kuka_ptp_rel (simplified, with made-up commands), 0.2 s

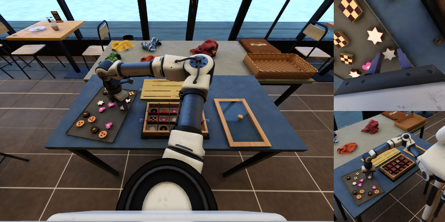R joints 22 104 -97 104 -78 80 115, 675 244 9, 0 0 -100, -58 -82 0, 43. Torso joints 592. Base. Head 0 52. Camera 246 0 511, 62 0 -78, 0 -100 0

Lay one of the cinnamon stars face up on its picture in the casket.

GRIP(39.8)
